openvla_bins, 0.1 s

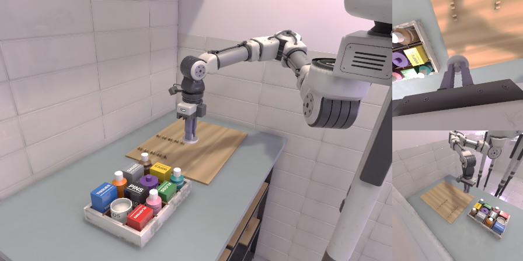R -19 13 913, -6 90 44, 46 -37 81, 16. Base. Camera 562, 6 -90 -44

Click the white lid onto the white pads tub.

118 134 113 128 128 128 1 128 128 128
